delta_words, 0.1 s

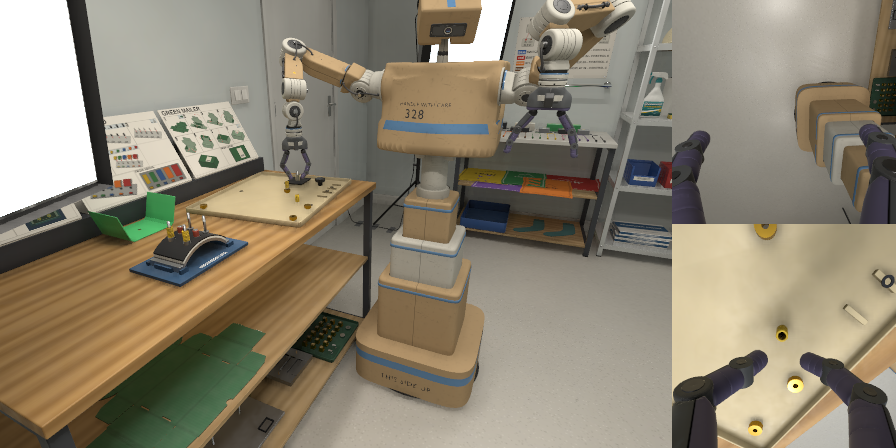R -155 377 1407, 0 100 1, 97 0 24, 28, tips 0 -22 146, 0 22 146. L 500 200 950, 0 100 0, -90 0 44, 126, tips 0 75 146, 0 -74 147. Base. Camera 485, -1 38 93, 100 2 0

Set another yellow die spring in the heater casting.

R left 1 down 34 near 1 tipaway 0 open 1t500500500i500500500 L right 0 tipaway 0 B500500500
